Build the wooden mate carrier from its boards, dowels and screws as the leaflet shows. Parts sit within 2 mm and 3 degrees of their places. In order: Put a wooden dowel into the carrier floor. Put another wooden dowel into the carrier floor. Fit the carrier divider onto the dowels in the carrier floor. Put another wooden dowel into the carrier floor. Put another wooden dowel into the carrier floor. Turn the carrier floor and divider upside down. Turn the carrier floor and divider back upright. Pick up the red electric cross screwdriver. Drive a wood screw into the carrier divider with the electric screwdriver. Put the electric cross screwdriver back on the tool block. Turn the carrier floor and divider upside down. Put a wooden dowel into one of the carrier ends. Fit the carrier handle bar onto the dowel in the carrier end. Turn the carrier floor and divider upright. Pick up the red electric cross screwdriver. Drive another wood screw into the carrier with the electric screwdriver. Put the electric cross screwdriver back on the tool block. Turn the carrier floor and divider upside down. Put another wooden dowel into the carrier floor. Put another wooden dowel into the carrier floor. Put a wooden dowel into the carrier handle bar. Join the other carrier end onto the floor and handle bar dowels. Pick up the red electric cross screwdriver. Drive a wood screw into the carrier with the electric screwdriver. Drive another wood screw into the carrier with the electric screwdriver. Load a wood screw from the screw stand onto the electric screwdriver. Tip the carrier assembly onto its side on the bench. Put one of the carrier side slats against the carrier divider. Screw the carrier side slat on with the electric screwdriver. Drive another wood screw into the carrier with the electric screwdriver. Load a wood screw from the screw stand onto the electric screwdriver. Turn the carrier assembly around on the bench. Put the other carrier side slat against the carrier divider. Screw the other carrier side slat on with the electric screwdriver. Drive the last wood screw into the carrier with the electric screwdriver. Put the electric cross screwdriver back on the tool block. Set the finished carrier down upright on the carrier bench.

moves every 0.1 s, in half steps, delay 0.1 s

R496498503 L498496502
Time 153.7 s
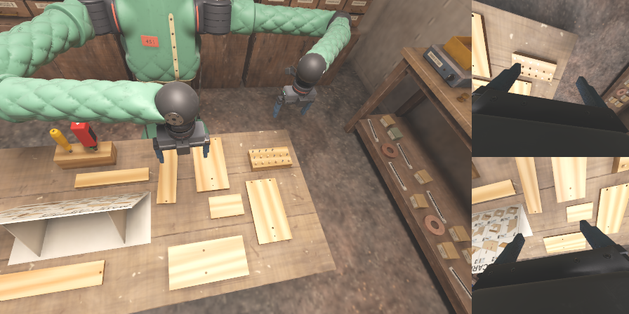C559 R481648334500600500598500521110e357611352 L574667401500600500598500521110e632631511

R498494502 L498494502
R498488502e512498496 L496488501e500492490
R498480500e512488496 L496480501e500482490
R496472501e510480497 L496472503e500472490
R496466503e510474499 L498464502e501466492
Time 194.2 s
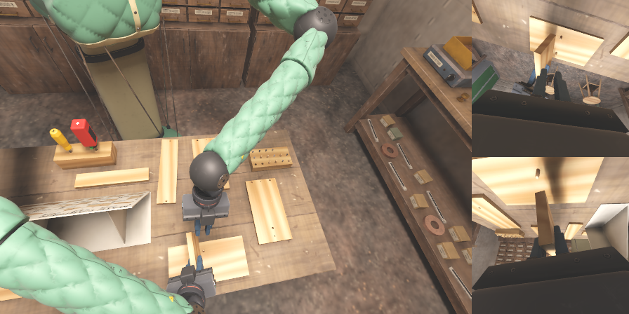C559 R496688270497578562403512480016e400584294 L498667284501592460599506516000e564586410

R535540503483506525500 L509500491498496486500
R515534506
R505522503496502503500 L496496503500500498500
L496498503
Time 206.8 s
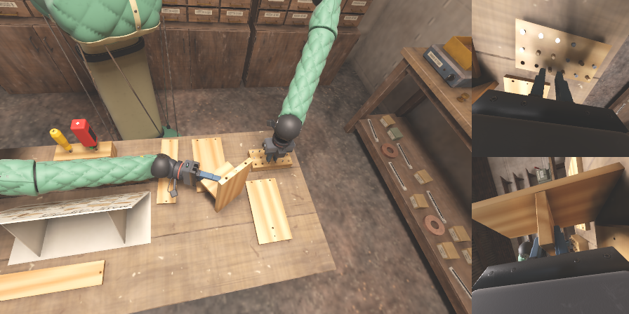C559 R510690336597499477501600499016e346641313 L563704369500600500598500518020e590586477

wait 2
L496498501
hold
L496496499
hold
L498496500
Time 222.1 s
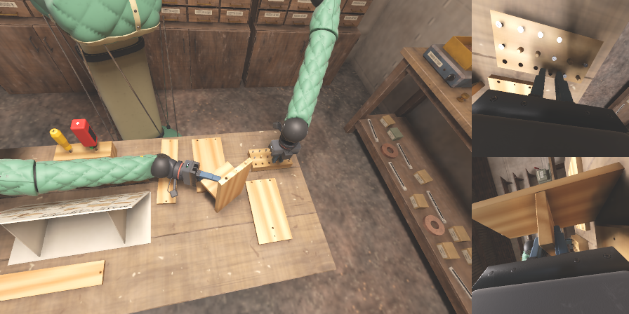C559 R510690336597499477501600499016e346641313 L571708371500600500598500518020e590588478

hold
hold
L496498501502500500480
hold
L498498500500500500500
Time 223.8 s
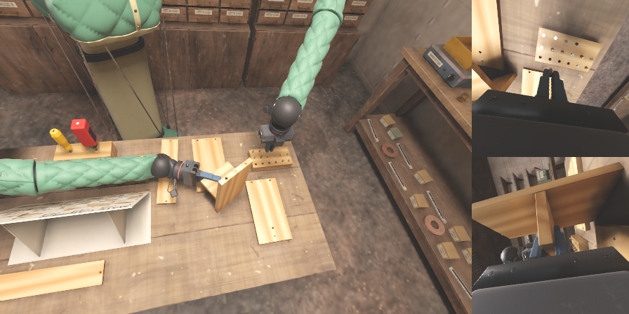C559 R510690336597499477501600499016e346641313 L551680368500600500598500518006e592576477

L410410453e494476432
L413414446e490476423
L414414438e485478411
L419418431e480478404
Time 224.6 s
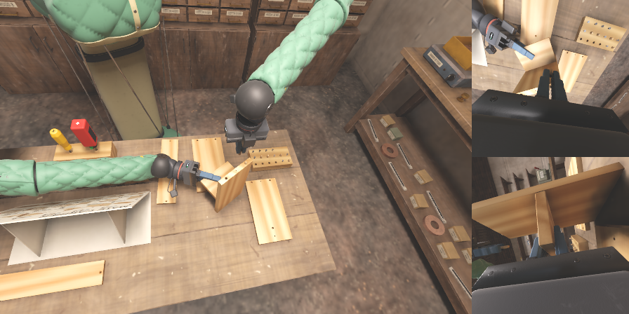C559 R510690336597499477501600499016e346641313 L519648340500600500598500518006e585565444

L457450415e462488411
L469466430e467494428
L481482444e471502442
L491500465e480508461
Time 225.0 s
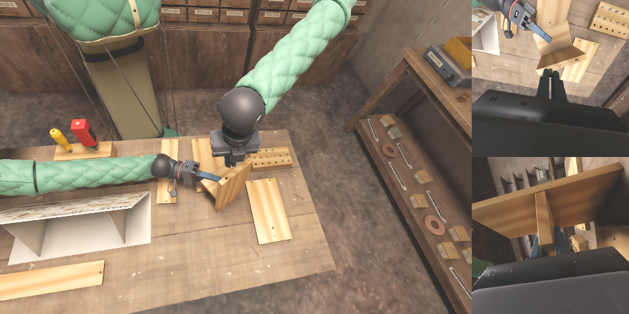C559 R510690336597499477501600499016e346641314 L512640324500600501598500518006e579562429

L496514486
L500516500
L500506502
hold
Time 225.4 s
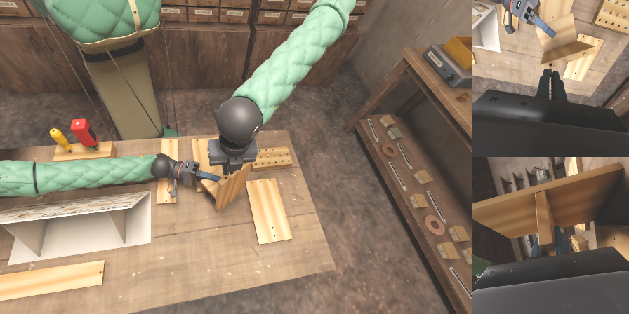C559 R510690336597499477501600499016e346641313 L512643322500600500598500518006e578564427

hold
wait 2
L501498504
hold
hold
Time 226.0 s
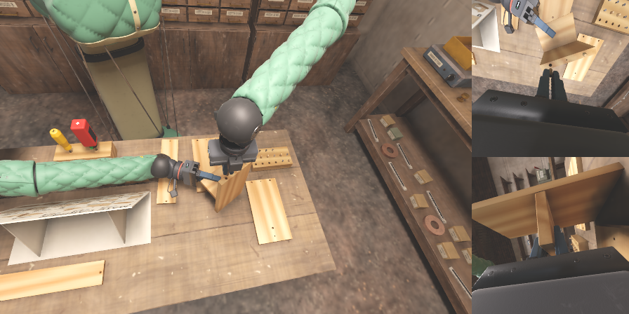C559 R510690336597499477501600499016e346641313 L512643322500600500598500518006e578564427

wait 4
L498516502
L498530502
L498534502
L500522502
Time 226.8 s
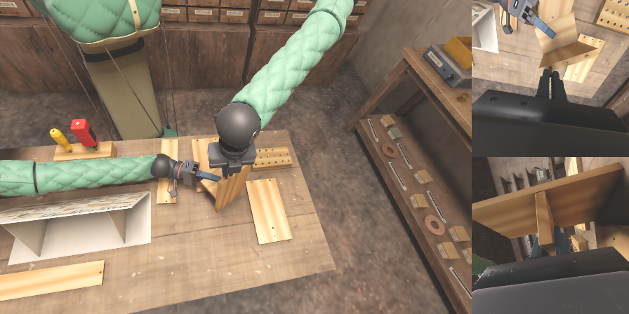C559 R510690336597499477501600499016e346641313 L512648322500600500598500518006e577567427

L498518502
L498516502
L499520504
L501524504
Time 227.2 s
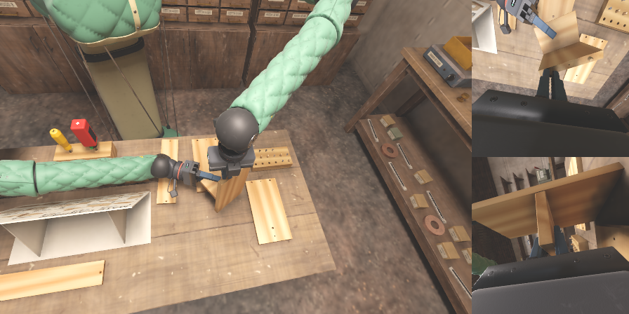C559 R510690336597499477501600499016e346641313 L512651322500600500598500518006e577568427

L500522502
hold
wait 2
L498508502
L498500502e495500491
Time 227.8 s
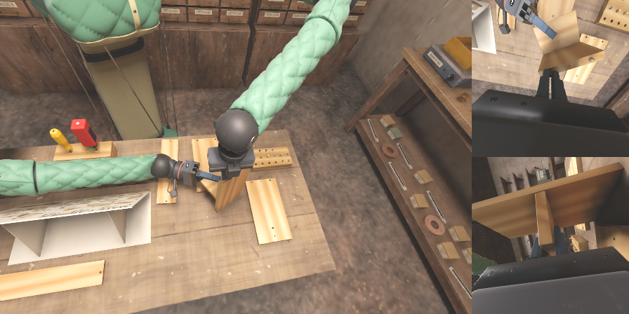C559 R510690336597499477501600499016e346642313 L512652322500600500598500518006e577569427

hold
L498498502500500500510
L499498504500500500508
hold
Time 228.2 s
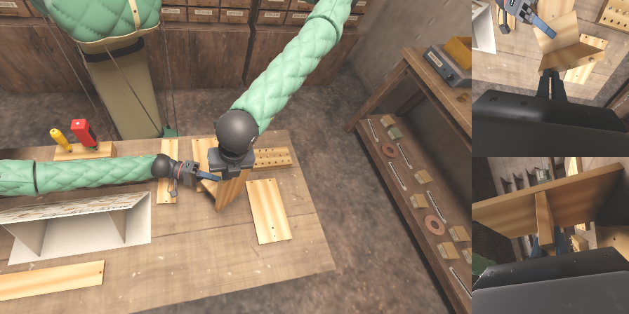C559 R510690336597499477501600499016e346641313 L512652322500600500598500517008e577568426

L498498502
L498496502
L498484502
L500474502
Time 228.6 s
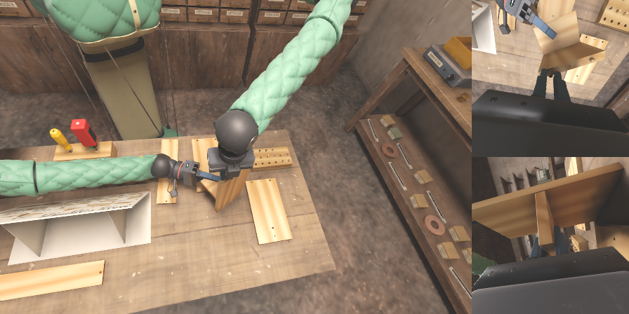C559 R510690336597499477501600499016e346641313 L512652322500600500598500517014e577568427

L500478502
hold
hold
L498498502500500500486
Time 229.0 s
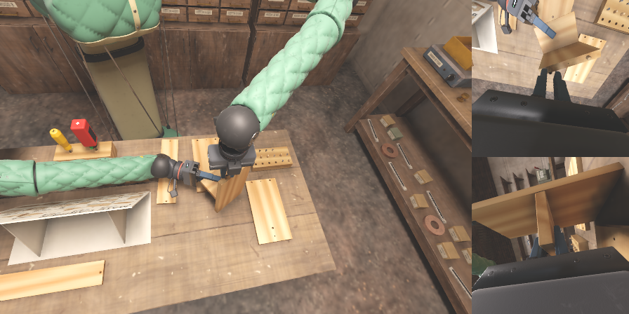C559 R510690336597499477501600499016e346641313 L512649322500600500598500517014e577567427

hold
hold
hold
L500500502
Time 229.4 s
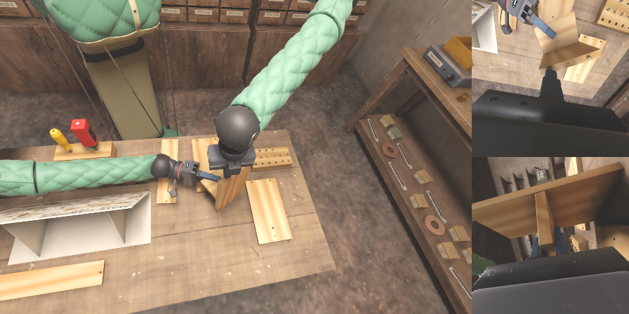C559 R510690336597499477501600499016e346641313 L512649322500600500598500517000e577567427

L500502502
L500510502
L498518502
L498524502
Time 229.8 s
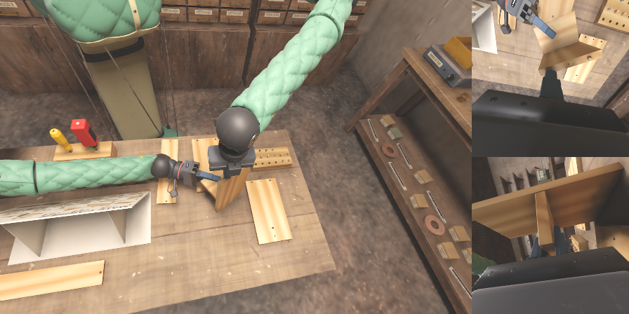C559 R510690336597499477501600499016e346641313 L512650322500600500598500518000e577567427

L498534502
L498544502
L498550502
L498550502
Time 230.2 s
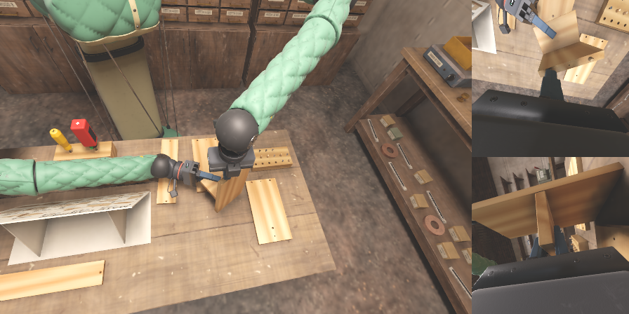C559 R510690336597499477501600499016e346641313 L512652322500600500598500517000e577569426

hold
hold
hold
L499508504e497500494
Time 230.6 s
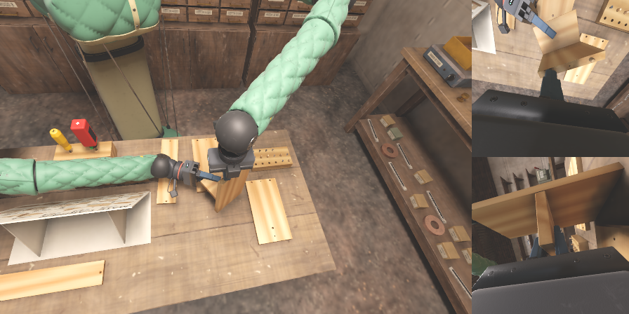C559 R510690336597499477501600499016e346641313 L512652322500600500598500517000e577570426

L499472504
L506436501
L517406504
L535398505e513450520
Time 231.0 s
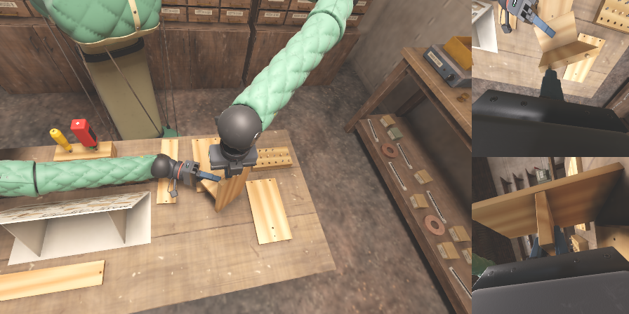C559 R510690336597499477501600499016e346641313 L514643321500600501598500517000e578564428

L555392504
L573396503
R498498500 L583402502
R498486500 L589410501e510462527
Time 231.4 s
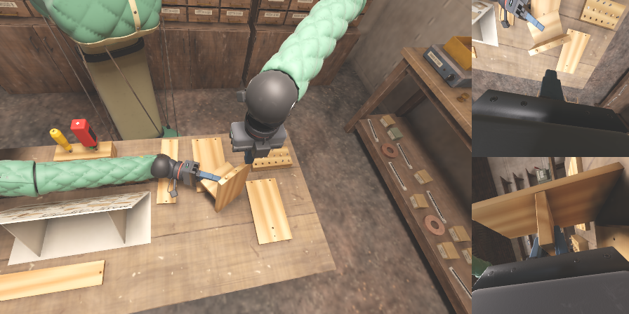C559 R510690336597499477501600499016e346642313 L528622322500600500598500517000e582554436

R498470500502502502500 L589412499
R496452503504504501500 L587414501
R495446507506506501500e502478488 L579418502
R493450509515512506500e508476485 L567428504
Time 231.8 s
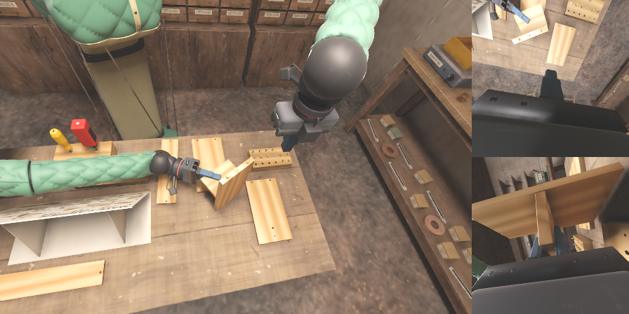C559 R509683336597503475498600503016e344638311 L546605321500600500598500517000e584546443

R494460511526518512500 L551442502
R490472516540524522500 L536458501
R487478518549526527500e531474479 L522470499
R483482525553528528500e541468476 L510484500
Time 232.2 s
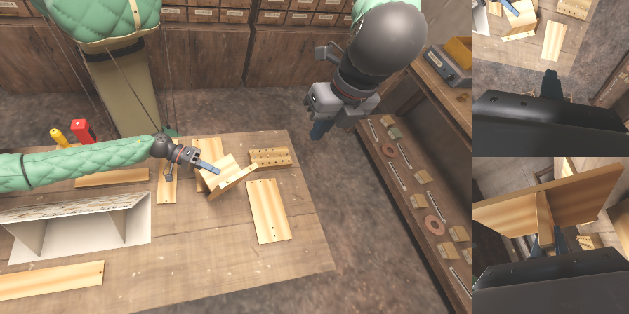C559 R507678338589526463485594531016e347633307 L555595321500600500598500517000e584542445

R482486529553526530500
R483490533555524532500
R481490535556522534500
R482492539558520534500e542470482
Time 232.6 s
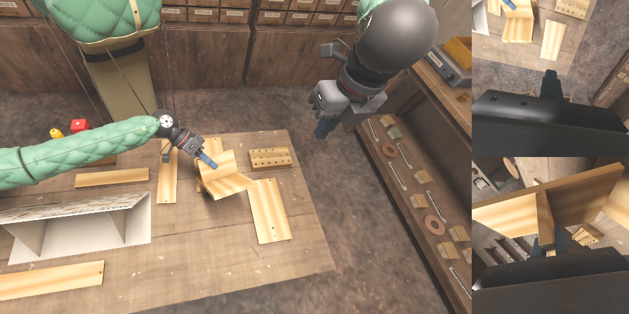C559 R504677345572561467474568568016e355627303 L556595321500600500598500517000e585542445

R484490539557518532500e538470482
R484492539559516530500e530472485
R482490543561514529500e523480491
R484490543563512527500e515486494
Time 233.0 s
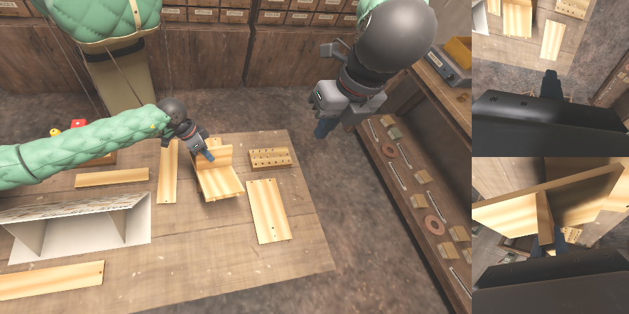C559 R500676353551585492471526592016e360622300 L556595321500600500598500517000e585542445

R484490545564512525500
R486488545566510522500
R487486546566510522500
R488486544566508520500
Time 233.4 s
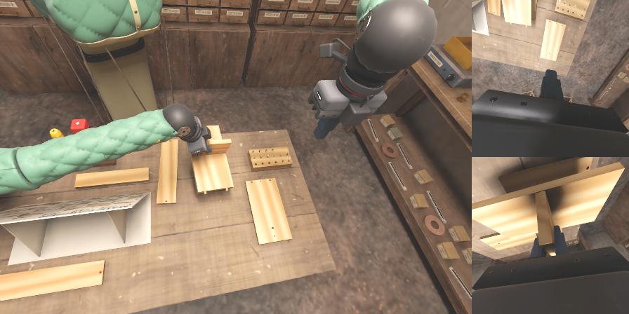C559 R497674363535588530477476595016e360622301 L556595321500600500598500517000e585542445

R489486546569508518500
R490484544571510514500
R492484544569512512500
R494484541568512510500
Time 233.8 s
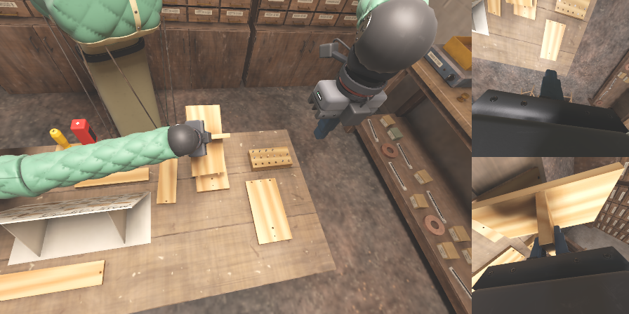C559 R496671372529567568488432572016e357632306 L556595321500600500598500517000e585542445

R494486543570512508500
R494486541570514506500
R496488539569514504500
R497490533563514503500e480578570
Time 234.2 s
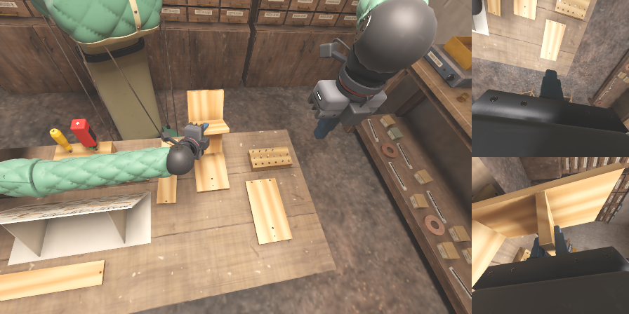C559 R495669381533529590497405532016e351648318 L556595321500600500598500517000e585542445

R498496529555514502500
R499508520541512502500
R498520514526508500500
R499526506512504500500
